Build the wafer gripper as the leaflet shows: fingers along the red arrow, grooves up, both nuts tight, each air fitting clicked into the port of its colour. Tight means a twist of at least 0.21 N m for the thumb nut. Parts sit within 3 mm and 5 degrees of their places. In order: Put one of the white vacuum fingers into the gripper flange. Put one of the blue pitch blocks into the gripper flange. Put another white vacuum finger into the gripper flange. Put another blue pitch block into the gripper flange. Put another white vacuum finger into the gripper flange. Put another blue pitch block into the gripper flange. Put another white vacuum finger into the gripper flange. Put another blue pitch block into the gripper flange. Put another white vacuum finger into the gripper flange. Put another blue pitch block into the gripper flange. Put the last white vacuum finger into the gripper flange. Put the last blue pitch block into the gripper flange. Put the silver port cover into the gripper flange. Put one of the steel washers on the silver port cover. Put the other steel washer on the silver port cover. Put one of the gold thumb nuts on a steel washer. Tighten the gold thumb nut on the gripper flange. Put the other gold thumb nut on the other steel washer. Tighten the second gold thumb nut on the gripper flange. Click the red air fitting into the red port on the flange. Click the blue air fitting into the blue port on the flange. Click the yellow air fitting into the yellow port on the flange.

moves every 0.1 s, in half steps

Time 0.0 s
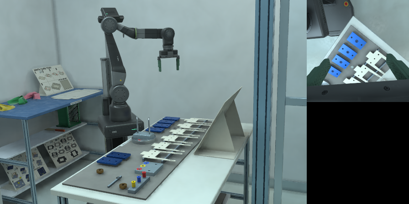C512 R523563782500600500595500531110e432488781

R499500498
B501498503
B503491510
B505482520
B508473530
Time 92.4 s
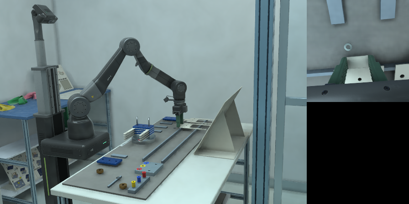C512 R534640728500600500543500590039e465519723

hold
R497498500500500500500
hold
hold
R492474493500506500500
R483450485500512500500
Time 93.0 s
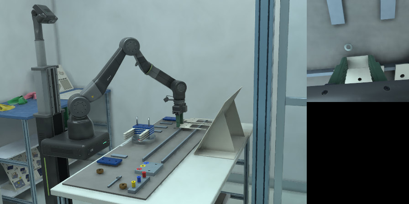C512 R534639728500600500544500590039e464518723

R470438475500524500500
R462442469500532500500
R460448466500536500500
R458454464500536500500
R457458465497538500500
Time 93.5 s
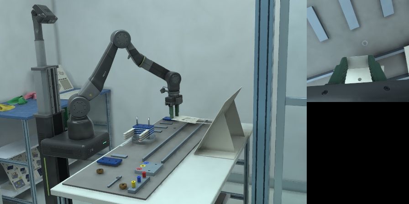C512 R525624720500600500567500574039e453507716

R457460465497538500500
R458462464500536500500
R457464462500536500500
R456464464500538500500
R457464465500538500500
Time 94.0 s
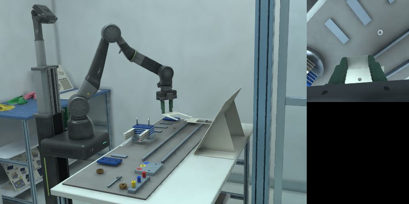C512 R514615711500600500589500546039e441499710

R458466464500536500500
R458470464500536500500
R456476464500536500500
R457482465498538501500
R458486464497538500500
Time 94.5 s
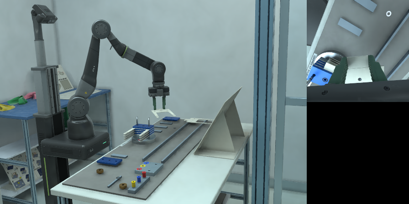C512 R503608701500600500599500513039e429494705

R458490464499536498500
R458494464500536500500
R458498464500536500500
R458502464500538500500
R457504465498538501500
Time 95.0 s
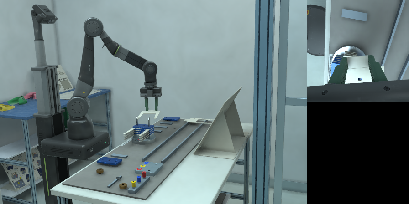C512 R492607692500600500598500479039e420491702

R460508466498536501500
R463510470499532498500
R477506480500520500500
hold
hold
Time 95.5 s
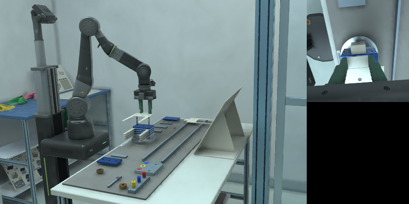C512 R485609686500600500590500457039e417490700

hold
hold
hold
R500500500
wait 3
R497504500
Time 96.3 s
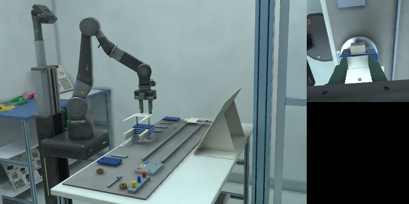C512 R486609686500600500591500458039e417490700

R497512500
R497514500
R497512500
R497508500
hold
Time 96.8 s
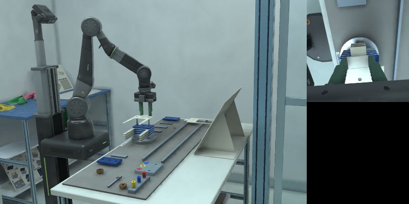C512 R485612686500600500591500458039e419491700

hold
hold
R500526500
R500550500
R500550500
